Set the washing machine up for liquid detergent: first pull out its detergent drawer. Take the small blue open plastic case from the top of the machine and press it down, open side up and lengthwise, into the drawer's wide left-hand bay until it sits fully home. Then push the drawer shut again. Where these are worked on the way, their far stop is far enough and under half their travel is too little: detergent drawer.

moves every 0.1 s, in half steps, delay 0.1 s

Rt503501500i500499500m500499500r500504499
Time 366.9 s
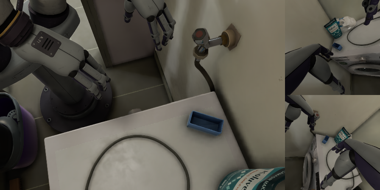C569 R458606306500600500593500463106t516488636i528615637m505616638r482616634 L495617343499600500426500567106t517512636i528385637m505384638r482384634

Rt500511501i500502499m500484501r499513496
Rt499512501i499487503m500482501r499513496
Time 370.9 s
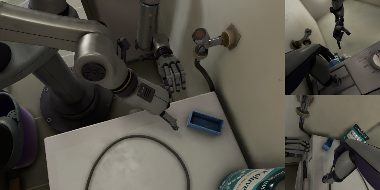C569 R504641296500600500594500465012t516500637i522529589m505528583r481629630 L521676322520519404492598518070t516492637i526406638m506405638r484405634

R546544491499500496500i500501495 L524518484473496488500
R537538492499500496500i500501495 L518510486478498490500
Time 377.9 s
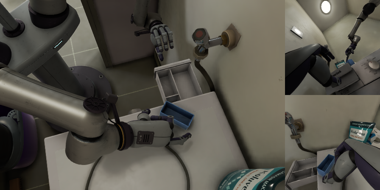C569 R509644290530578554594485469013t516500637i522531583m505527583r481630630 L512678365522512403497599511069t517491636i526406638m506405638r484405634

R501500497
hold
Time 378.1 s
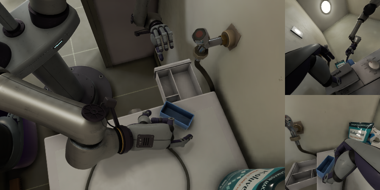C569 R510643289532576556594483469013t516500637i522531583m505527583r481630630 L512678365522512403497599511069t517491636i526406638m505405638r484405634

hold
hold
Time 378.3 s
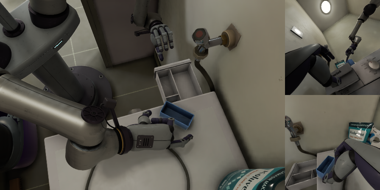C569 R510644289533576556594483469013t516500637i522531583m505527583r481630630 L512678365522512403497599511069t517491636i526406638m505405638r484405634

R509510510500496500500
R519520521500494500500
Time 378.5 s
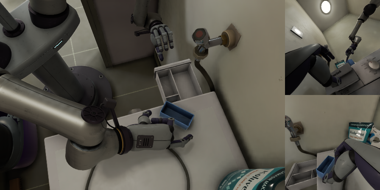C569 R510644290532576557594483470013t516500637i522531583m505527583r481630630 L512678365522512403497599511069t517491636i526406638m506405638r484405634

R530530532500490500500
R533532536500488500500
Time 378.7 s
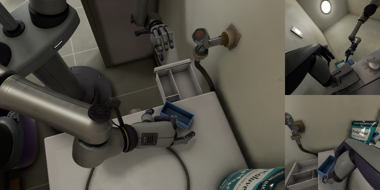C569 R513647293530576558595483473013t516500637i522531583m505527583r481630630 L512678365522512403497599511069t517491636i526406638m505405638r484405634

R528536533
R517532526500498500500
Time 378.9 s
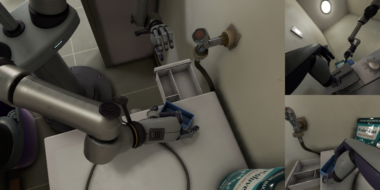C569 R516650296528576559596483476013t516500637i522531583m505528583r481630630 L512678365522512403497599511069t517491636i526406638m505405638r484405634

R513530521
R510526518
